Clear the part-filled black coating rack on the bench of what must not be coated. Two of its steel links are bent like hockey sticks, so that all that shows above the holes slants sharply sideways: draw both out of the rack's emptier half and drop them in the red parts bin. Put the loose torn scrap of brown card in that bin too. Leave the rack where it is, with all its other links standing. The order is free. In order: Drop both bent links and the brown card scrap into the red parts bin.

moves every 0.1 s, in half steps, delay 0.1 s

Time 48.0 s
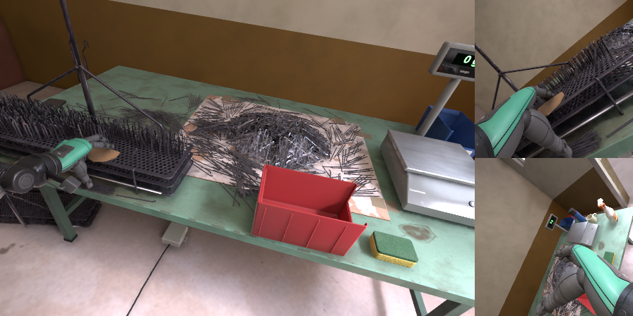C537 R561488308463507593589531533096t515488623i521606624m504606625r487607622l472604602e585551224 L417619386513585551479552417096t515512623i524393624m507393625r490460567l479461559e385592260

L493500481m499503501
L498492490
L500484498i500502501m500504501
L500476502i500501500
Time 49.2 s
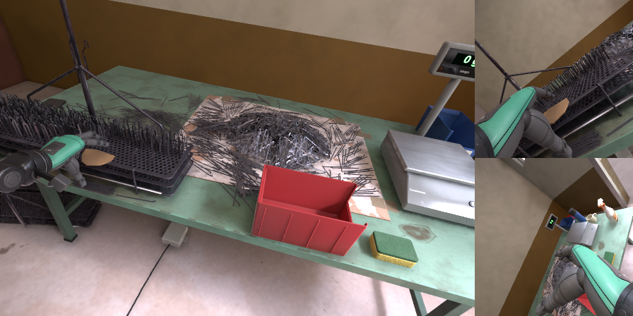C537 R561488308463507593589531533096t515488623i521606624m504606625r487607622l472604602e585551224 L416614382513585551479553418096t515511623i524397625m506395625r490460567l479461559e383592257

L499498494517500496500t500496501i500505500m500506500
L498498492521500495500t500494500i500505500m500506500
L496500491521500495500i500505500m500506500
L496500493521500495500i500505500m500505500
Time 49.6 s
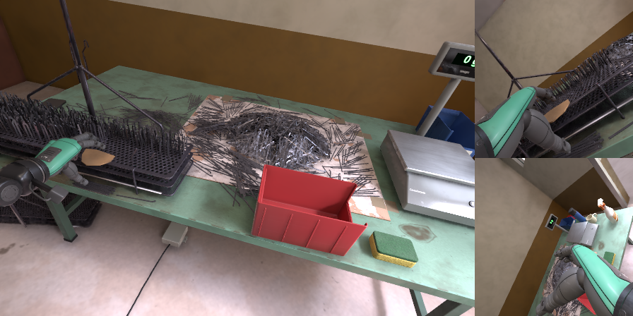C537 R561488308463507593589531533096t515488623i521606624m504606625r487607622l472604602e585551224 L415614381516577562481564425084t515504625i524406625m506403625r490460567l479461559e383591253

L498500492521500495500t500496500i500505500m500505500
L498500492523500494500t500494500i500505500m500505500
L498500492523500494500i500505500m500505500
L497500495521500495500t500495500i500505500m500505500
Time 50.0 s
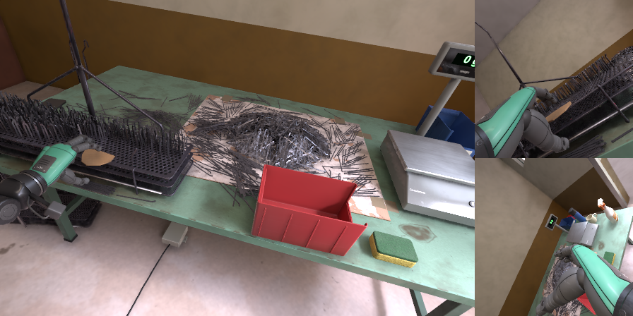C537 R561488308463507593589531533096t515488623i521606624m504606625r487607622l472604602e585551224 L415613380519564575484577438071t515497624i524413625m506410625r490460567l479461559e380590249

L497500495521500495500t500495500i500505500m500505500
L499500494521500495500t500495500i500505500m500505500
L499502494521500495500t500495500i500505500m500505500
L499502494519500495500t500495500i500505500m500505500
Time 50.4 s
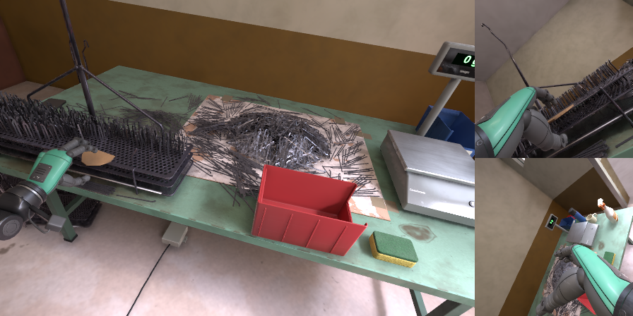C537 R561488308463507593589531533096t515488623i521606624m504606625r487607622l472604602e585551224 L415613379521551584487586451059t515492624i524419625m506416625r490460567l479461559e379589249

L497500495517500496500t500495500i500505500m500505500
L500498498514500497500t500495500i500505500m500505500
L501500506508500498500t500496500i500505500m500505500
L503500512506500499500t500496500i500505500m500505500
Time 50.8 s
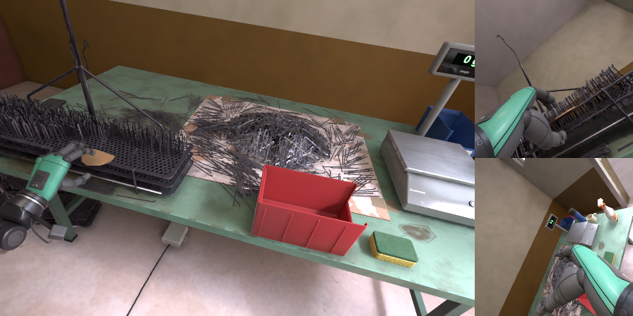C537 R561488308463507593589531533096t515488623i521606624m504606625r487607622l472604602e585551224 L414612379522542588489591459049t515486624i524424625m506421625r490460567l479461559e379590250

Lt500496500i500505500m500505500
Lt500496500i500505500m500505500
Lt500496500i500505500m500505500
Lt500496500i500505500m500505500
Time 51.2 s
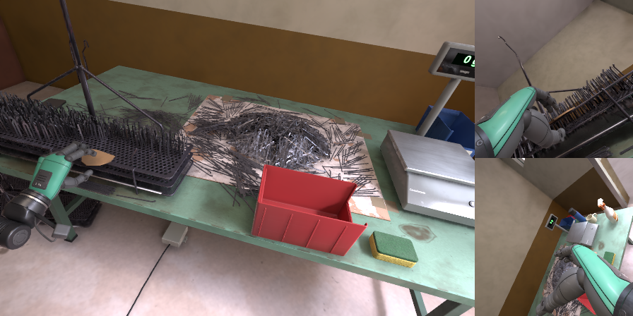C537 R561488308463507593589531533096t515488623i521606624m504606625r487607622l472604602e585551224 L415612380523540589490592461036t515481624i524431625m506428625r490460567l479461559e380590252

Lt500496500i500505500m500504500
Lt500495500i500505500m500505500
Lt500495500i500505500m500504500
Lt500495500i500505500m501504500
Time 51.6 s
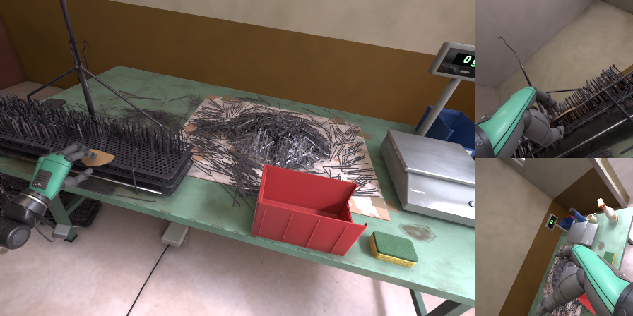C537 R561488308463507593589531533096t515488623i521606624m504606625r487607622l472604602e585551224 L415612380523540589490592461025t515476624i524437625m506434625r490460567l479461559e380590252

Lt500495500i500505500m501505500
Lt500495500i500505500
Lt500495500i500506500m500505500
Lt500495500i500506500m500505500
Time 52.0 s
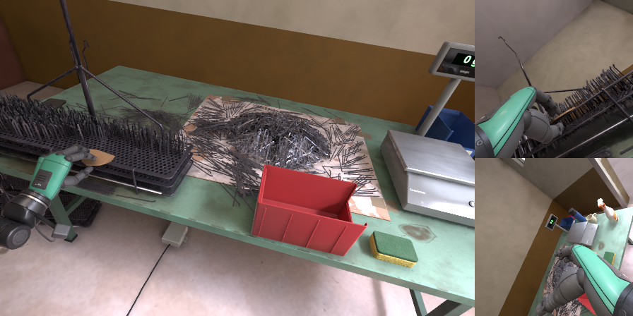C537 R561488308463507593589531533096t515488623i521606624m504606625r487607622l472604602e585551224 L415612380523540589490592461015t515471624i524442626m507439625r490460567l479461559e380590252

Lt499495500i500506500m500505500
Lt499495500m500505500
Lt500495500i500502499m500505500
Lt500499500m500505500
